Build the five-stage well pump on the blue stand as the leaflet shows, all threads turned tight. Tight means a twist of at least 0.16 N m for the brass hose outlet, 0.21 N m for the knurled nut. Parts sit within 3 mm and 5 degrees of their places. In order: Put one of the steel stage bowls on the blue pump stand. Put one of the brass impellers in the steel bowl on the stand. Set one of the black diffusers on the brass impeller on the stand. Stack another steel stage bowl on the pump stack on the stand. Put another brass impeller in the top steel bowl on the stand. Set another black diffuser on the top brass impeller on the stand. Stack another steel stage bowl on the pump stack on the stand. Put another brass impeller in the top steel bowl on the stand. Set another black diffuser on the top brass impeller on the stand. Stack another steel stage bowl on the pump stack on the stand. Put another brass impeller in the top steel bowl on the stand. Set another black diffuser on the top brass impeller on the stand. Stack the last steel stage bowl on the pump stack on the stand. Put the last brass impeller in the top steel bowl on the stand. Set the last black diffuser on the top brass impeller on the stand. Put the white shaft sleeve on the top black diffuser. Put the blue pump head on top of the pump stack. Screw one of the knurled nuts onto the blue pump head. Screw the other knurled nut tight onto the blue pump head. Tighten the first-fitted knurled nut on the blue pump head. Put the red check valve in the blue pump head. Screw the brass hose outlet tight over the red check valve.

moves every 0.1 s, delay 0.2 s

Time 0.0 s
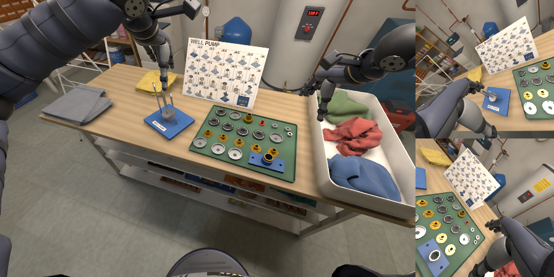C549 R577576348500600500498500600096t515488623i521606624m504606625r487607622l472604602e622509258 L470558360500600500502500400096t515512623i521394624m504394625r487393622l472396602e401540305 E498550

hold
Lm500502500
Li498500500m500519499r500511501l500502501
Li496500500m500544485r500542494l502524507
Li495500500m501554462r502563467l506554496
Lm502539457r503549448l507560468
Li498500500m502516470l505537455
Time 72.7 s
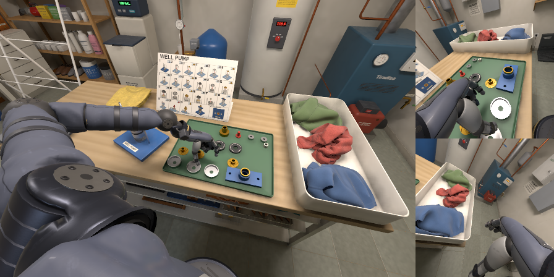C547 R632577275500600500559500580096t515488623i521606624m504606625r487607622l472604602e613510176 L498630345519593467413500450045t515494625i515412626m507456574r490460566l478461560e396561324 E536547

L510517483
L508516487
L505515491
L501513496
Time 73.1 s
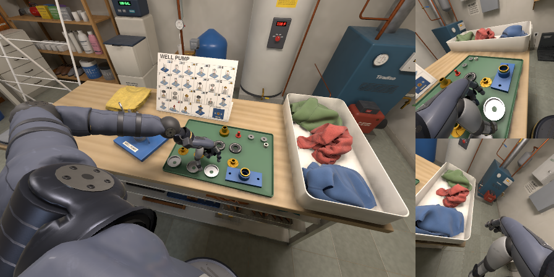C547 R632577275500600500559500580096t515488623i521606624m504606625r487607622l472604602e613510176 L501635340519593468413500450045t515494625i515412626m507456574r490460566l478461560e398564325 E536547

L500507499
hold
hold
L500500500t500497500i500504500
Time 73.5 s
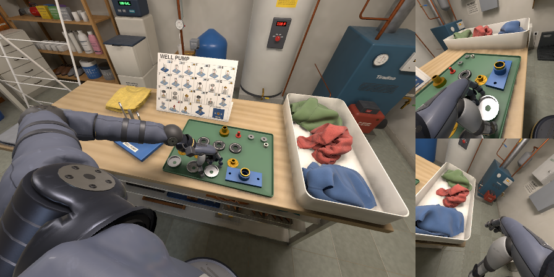C547 R632577275500600500559500580096t515488623i521606624m504606625r487607622l472604602e613510176 L502640338519593468413500450045t515494625i515412626m507456574r490460566l478461560e399567325 E536547

Lt500496500
Lt500496500i500504500
Lt500496500i500505500
Lt500496500
Li500505500
Lt500501500i500501500
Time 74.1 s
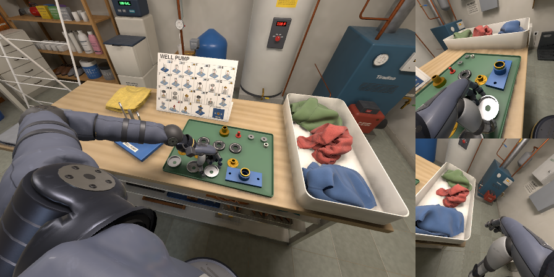C547 R632577275500600500559500580096t515488623i521606624m504606625r487607622l472604602e613510176 L502640338519593468413500450038t515490625i515418626m507456574r490460566l478461560e399567325 E536547

Lt500496500i500505500
Lt501490499i501510499m500500497r500500497l501499498
Lt501485498i501514498
L500498500m500500497r500500497l501500497
L500489500t501484499i501516498m500500497r500500497l500500498
L499477501m500500497r500500497l500500498
L496467503500498500500m500500497r500500497l500500498
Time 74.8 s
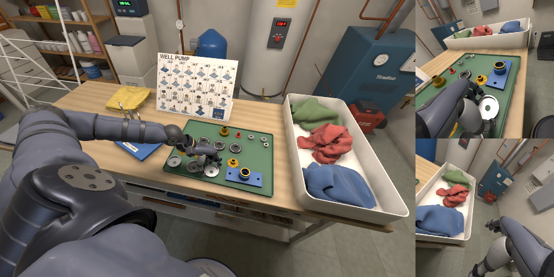C547 R632577275500600500559500580096t515488623i521606624m504606625r487607622l472604602e613510176 L502639338519593468413500450034t515488624i515421625m507456571r490460563l479461557e399567325 E536547

L492462506500495500500t501484498m500500497r500500497l501499498
L483462512499491500500
L476464518499487500500m500500497r500499498l500499498
L471467522500484500500
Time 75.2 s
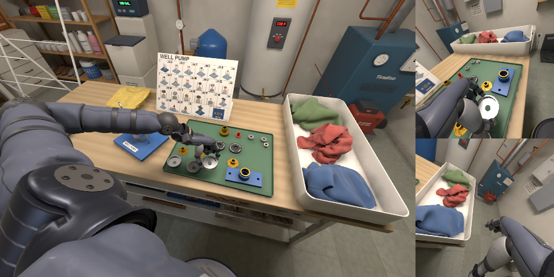C547 R632577275500600500559500580096t515488623i521606624m504606625r487607622l472604602e613510176 L501627339520593469415500447034t515488625i515421625m507456567r490460559l479460554e396560323 E536547

L469470524500482500500
L468471524500482500500t500485498m500499498r499499499l500499498e484473474
L468472523500482500500
L468472523500482500500
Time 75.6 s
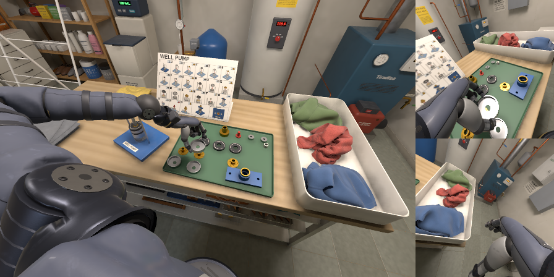C547 R632577275500600500559500580096t515488623i521606624m504606625r487607622l472604602e613510176 L488611350527593475432500427034t515488625i514421626m507456564r490459558l479459552e388546315 E536547

L468473523500482500500r500499499
L467475523500482500500
L467477521500482500500
L466480519500482500500
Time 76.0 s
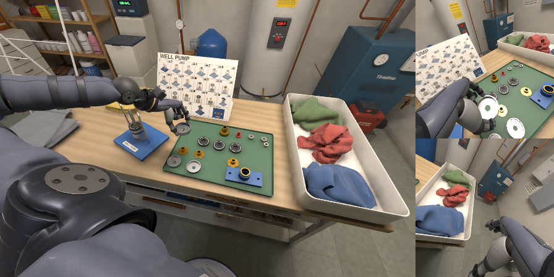C547 R632576275500600500559500580096t515488623i521606624m504606625r487607622l472604602e613510176 L474599360533593483454500411035t515488625i514421626m507455563r490458556l478458551e383536304 E536547

L465482518500482500500
L464485516500482500500
L464488515500482501500
L463491513500482501500
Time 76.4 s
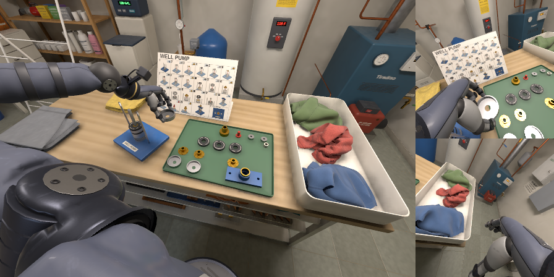C547 R632576275500600500559500580096t515488623i521606624m504606625r487607622l472604602e613510176 L459591369537593492479500402035t515488625i514421626m507455563r490458556l478458551e381529295 E536547

L463493511500482500500e498492484
L462496510500482500500
L462498509500482500500
L462499508500483501500
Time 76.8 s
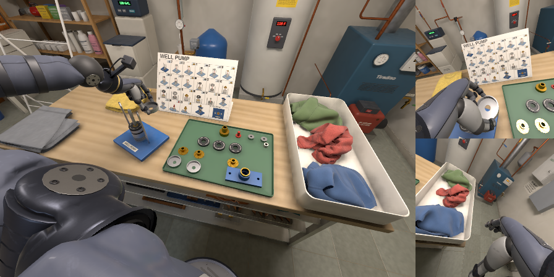C547 R632576275500600500559500580096t515488623i521606624m504606625r487607622l472604602e613510176 L446588374538593501503500400035t514488625i514421626m507455563r490458556l478458551e380524287 E536547

L464498508500484501500
L469499507500485500500
L473500505500487500500
L481503504500491500500
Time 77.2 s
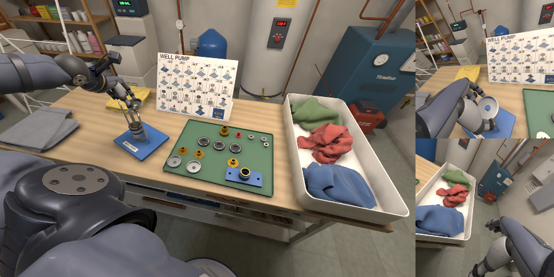C547 R632577275500600500559500580096t515488623i521606624m504606625r487607622l472604602e613510176 L428587379536593511531500405035t514488625i514421626m507455563r490458556l478458551e380521282 E536547

L488506502500495500500
L495505501500498501500
L499502500500499501500
hold
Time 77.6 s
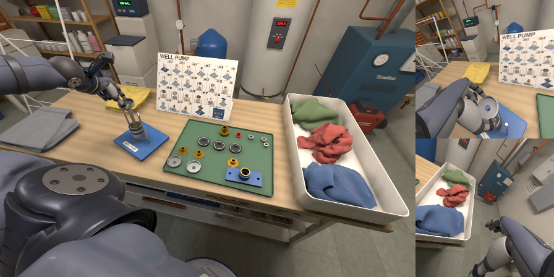C547 R632577275500600500559500580096t515488623i521606624m504606625r487607622l472604602e613510176 L421589381535593515541500409035t514488625i514421626m507455563r490458556l478458551e380521281 E536547

hold
L500499500
hold
L500503501
L500509502
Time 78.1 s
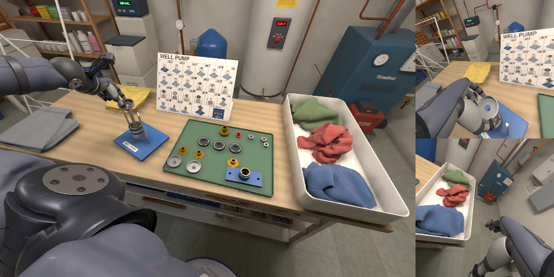C547 R632577275500600500559500580096t515488623i521606624m504606625r487607622l472604602e613510176 L420589381534593516542500409035t514488625i514421626m507455563r490458556l478458551e380521282 E536547

L499513502500500499500
L499513501
L500513500
L501514499
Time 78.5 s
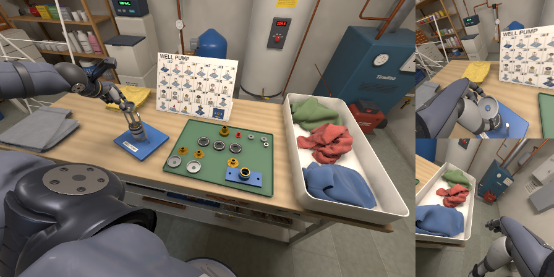C547 R632577275500600500559500580096t515488623i521606624m504606625r487607622l472604602e613510176 L420592382534593516542500409035t514488625i514421626m507455563r490458556l478458551e380522283 E536547

L500518499
L500524500
L500528500
L500529500
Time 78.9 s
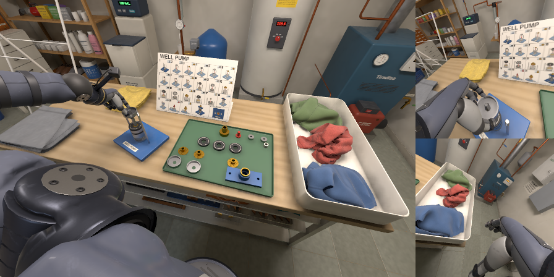C547 R632577275500600500559500580096t515488623i521606624m504606625r487607622l472604602e613510176 L420600382535593516542500409035t514488625i514421626m507455563r490458556l478458551e380524285 E536547

L500524500
L500517500
L500511499
L500508499
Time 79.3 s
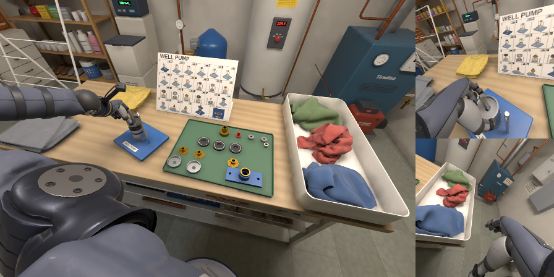C547 R632577275500600500559500580096t515488623i521606624m504606625r487607622l472604602e613510176 L420612382535592516542500409035t514488625i514421626m507455563r490458556l478458551e379530289 E536547

L500505500
hold
hold
Lt500488499i502512499r500499500
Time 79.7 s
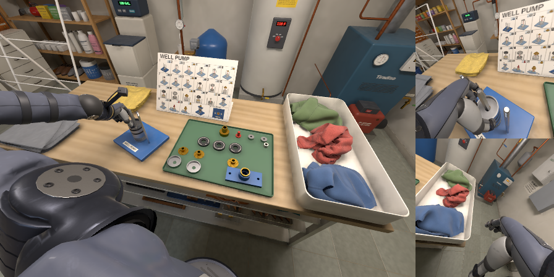C547 R632577275500600500559500580096t515488623i521606624m504606625r487607622l472604602e613510176 L420615382535592516542500409035t514488624i515421626m507455563r490458556l478458551e379532290 E536547

L500500500t500496500i501504500
L500499500t500501500i500499500r500501500
L500497500t500502500i499498500r500501500
L500487499t500503500i499497500
L500475499t500504500i500496500
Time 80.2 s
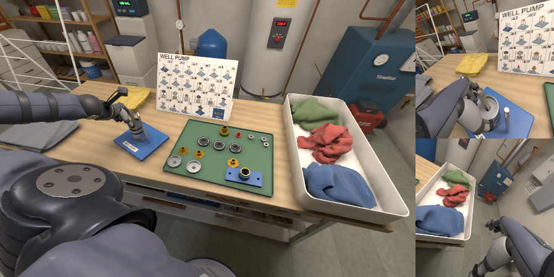C547 R632577275500600500559500580096t515488623i521606624m504606625r487607622l472604602e613510176 L420615382534593516542500409037t514490625i515420626m507455563r490458556l478458551e379532290 E536547

L500463500t500505500i500493500m500501505r500500503l500501504
L500456500t501503500m500502507r500501504l500501503
L501450500m500502508r500501507l501502506e503481484
L503450499500502500500i501499500m500500506l500501503
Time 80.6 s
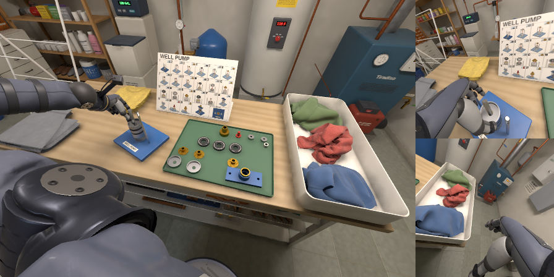C547 R632577275500600500559500580096t515488623i521606624m504606625r487607622l472604602e613510176 L420603382534593516542500409044t514494625i514414626m507456566r490459558l478459553e379527287 E536547

L513465497500508500500r500500504l500500503
L523484496500515500500m500499502l500500502
L530497496500518500500r500500502l501501503
L531502495500519500500m500500501l500500501
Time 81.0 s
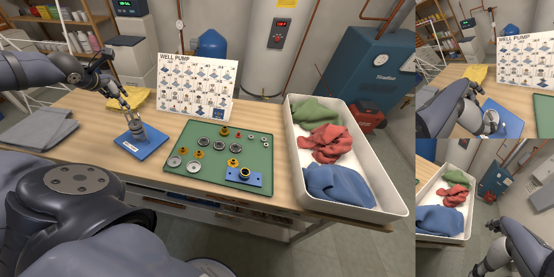C547 R632577275500600500559500580096t515488623i521606624m504606625r487607622l472604602e613510177 L424586381535593513535500406046t515495625i515412626m507456573r490459564l478460557e381520282 E536547

L531504494500519499500l500500501
L531503494500519499500
L531503494500519500500
L531504495500519500500
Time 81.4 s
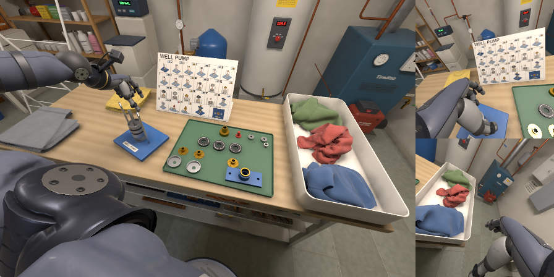C547 R632577275500600500559500580096t515488623i521606624m504606625r487607622l472604602e613510176 L436586378537593504511500401046t515495625i515412626m507456574r490459566l478461559e380523284 E536547

L531505495500518500500
L531505494500518500500
L531506494500519500500
L532508494500519499500
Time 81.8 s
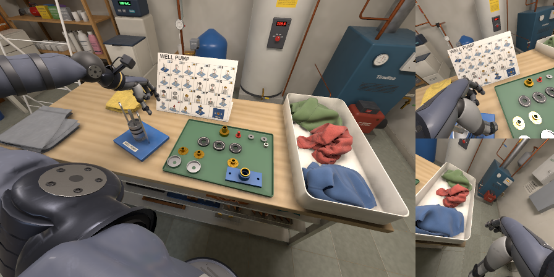C547 R632577275500600500559500580096t515488623i521606624m504606625r487607622l472604602e613510176 L451588375537593493480500402046t515495625i515412626m507456574r490459566l478461560e380529291 E536547

L532509494500519499500
L532510494500519500500
L532511494500518500500
L532513494500518500500
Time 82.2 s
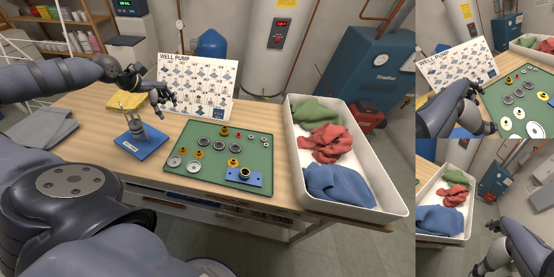C547 R632577275500600500559500580096t515488623i521606624m504606625r487607622l472604602e613510176 L464591372533593482453500412046t515495625i515412626m507456574r490459566l478461560e381536300 E536547

L532514494500519500500
L532515494500519500500
L532516494499518500500
L531517494500518500500
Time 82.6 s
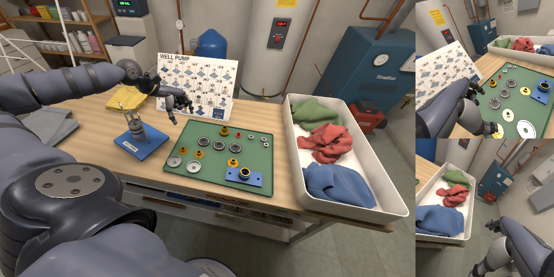C547 R632577275500600500559500580096t515488623i521606624m504606625r487607622l472604602e613510176 L478597369527593474430500428046t515495625i515412626m507456574r490459566l478461560e386545311 E536547

L532519494500519500500
L532520493500519500500
L533520493500518500500
L532520493500518500500
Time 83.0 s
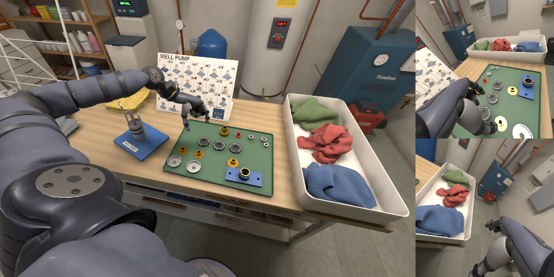C547 R632577275500600500559500580096t515488623i521606624m504606625r487607622l472604602e613510176 L491605366518593467413500450046t515495625i515412626m507456574r490459566l478461560e395555323 E536547

L532521493500518500500
L532521493500518500500e534520520
L533521493500519500500
L533520493501519500500
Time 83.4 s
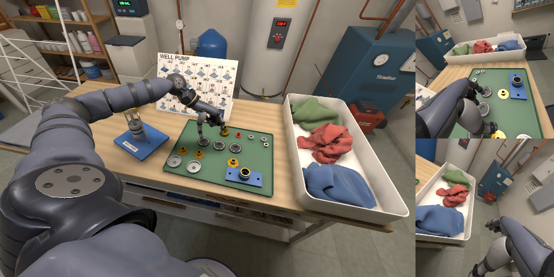C547 R632577275500600500559500580096t515488623i521606624m504606625r487607622l472604602e613510176 L505614362509592463403499476046t515495625i515412626m507456574r490459566l478461560e408566333 E536547

L532520493501518500500
L530519494500517500500
L527517494500515500500
L523515494500513500500
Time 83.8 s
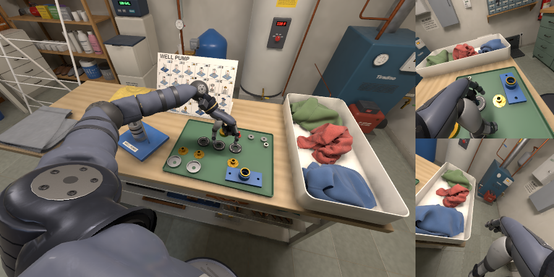C547 R632577275500600500559500580096t515488623i521606624m504606625r487607622l472604602e613510176 L518623359498593462400500503046t515495625i515412626m507456574r490459566l478461560e425575340 E536547

L517511496501510500500
L512507497501507499500
L506503498500504499500
L502501499
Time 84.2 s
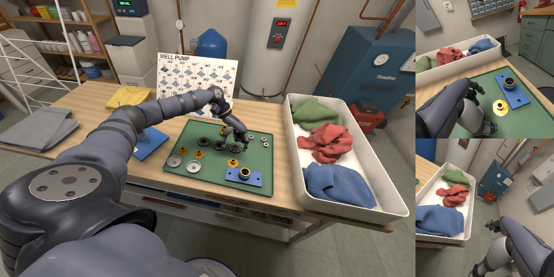C547 R632577275500600500559500580096t515488623i521606624m504606625r487607622l472604602e613510176 L527628357492593463402499521046t515495625i515412626m507456574r490459566l478461560e439580343 E536547

hold
hold
L500500500
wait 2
L498505494t500493500i500506500
L497511487500499500500t500489500i500510500
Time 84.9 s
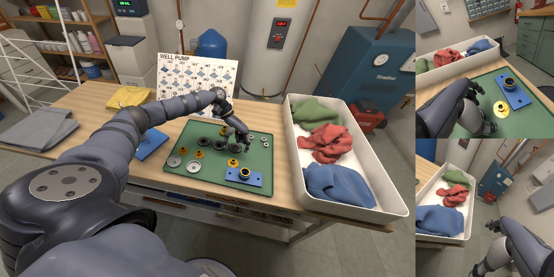C547 R632577275500600500559500580096t515488623i521606624m504606625r487607622l472604602e613510176 L528629357491593463403500523046t515495625i515412626m507456574r490459566l478461560e442581343 E536547

L496513484500498500500t500490500i500510500
L496513484501498500500t500490500i500511500
L497512488t500491500i500505500
L498511493500499500500t500497500i500506500
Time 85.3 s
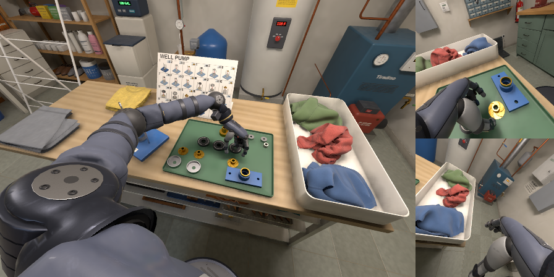C547 R632577275500600500559500580096t515488623i521606624m504606625r487607622l472604602e613510176 L527633353492593463402500522032t515486625i515421626m507456574r490459566l478461560e439582342 E536547

L499510497t500497500e499500500
L499510498t500498499i500505499
L500506499t500492498i500509498m500500498r500500498l501500498
Lt500499500i499500500m499500500r500501500l501500500
